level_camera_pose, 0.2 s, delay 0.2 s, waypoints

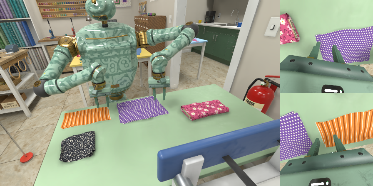R -239 459 651, -4 100 -1, -97 -4 -23, 45. L 88 429 658, 3 100 -9, -99 4 11, 40. Base. Camera 1338, -3 51 86, 100 5 0
R440615413496600499403496477045 L522607414503600491401504511040 B500500500

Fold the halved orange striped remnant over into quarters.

R441615415496600499403496477045 B500501500
